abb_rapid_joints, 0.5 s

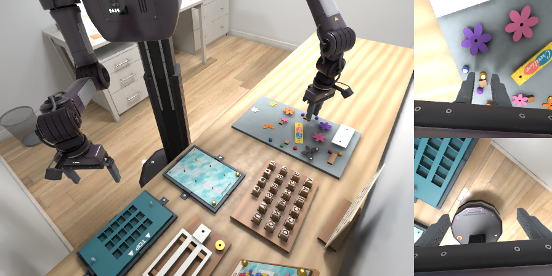R joints 14 -8 -8 91 -20 -107 29, 502 -103 109, 0 0 -100, 0 -100 0, 110. L joints 80 107 -122 88 -48 4 -78, 193 625 49, 0 0 -100, 50 -87 0, 26. Torso joints 839. Base. Camera 876 243 646, -69 -4 -72, 0 100 -5
T_ROB_R: MoveAbsJ [13.9,-7.9,-8.0,91.4,-19.7,-107.3,28.7], vmax, fine, tool0;
T_ROB_R: g_MoveTo 110.0;
T_ROB_L: MoveAbsJ [80.5,107.0,-122.2,87.6,-48.4,4.4,-78.5], vmax, fine, tool0;
T_ROB_L: g_MoveTo 26.0;
Set_torso [838.6];
Set_base [0.0,0.0,0.0];

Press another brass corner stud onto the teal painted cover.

T_ROB_R: MoveAbsJ [13.9,-8.0,-7.9,91.3,-19.7,-107.3,28.6], vmax, fine, tool0;
T_ROB_L: MoveAbsJ [80.3,105.8,-123.5,86.8,-47.2,4.9,-77.9], vmax, fine, tool0;
T_ROB_L: g_MoveTo 23.0;
Set_base [0.1,0.0,0.0];
